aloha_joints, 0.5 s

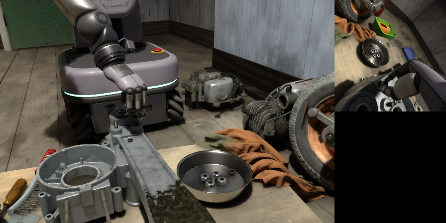R joints 114 21 29 100 40 19 -82, 537 -56 217, 0 0 -100, 91 40 0, 3, tips 14 28 104, 13 50 105, 6 37 55, -8 35 49. Torso joints 157. Camera 1096 -178 465, -87 30 -39, 34 94 -4
[1.993, 0.373, 0.506, 1.749, 0.705, 0.326, -1.438, 0.04, 0.014, 0.028, 0.104, 0.013, 0.050, 0.105, 0.006, 0.037, 0.055, -0.008, 0.035, 0.049, 0.157]

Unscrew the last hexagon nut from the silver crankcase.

[1.851, 0.231, 0.380, 1.165, 0.275, -0.849, -1.946, 0.00, 0.013, 0.034, 0.102, 0.014, 0.043, 0.103, 0.006, 0.037, 0.055, -0.008, 0.035, 0.048, 0.157]
